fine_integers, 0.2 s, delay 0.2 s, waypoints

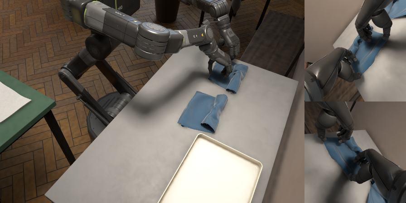R 524 69 37, 0 -1 -100, 90 43 0, 40, tips 15 19 124, 21 74 125, 4 74 125, -13 74 122, -27 77 109. L 517 198 38, 0 0 -100, -92 39 0, 40, tips 15 -20 124, 21 -74 125, 4 -74 125, -13 -74 122, -28 -77 110. Base. Camera 640 -800 767, -30 58 -75, 88 48 1
52356,6868,3720,16766,26492,-100,3950,1540,1930,12441,2073,7384,12538,387,7377,12494,-1293,7434,12183,-2746,7687,10903,51739,19757,3775,17351,-26174,21,3972,1493,-1950,12430,2096,-7412,12499,411,-7432,12502,-1257,-7412,12204,-2791,-7684,10951,0,0,0

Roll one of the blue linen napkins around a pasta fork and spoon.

52374,6666,1898,17031,26385,-25,4049,1516,1892,12439,2076,7379,12540,387,7379,12490,-1218,7346,12155,-2740,7691,10901,51755,19544,2044,17441,-26144,-20,4031,1473,-1923,12399,2099,-7407,12501,414,-7435,12499,-1248,-7500,12231,-2799,-7690,10897,13,-85,4
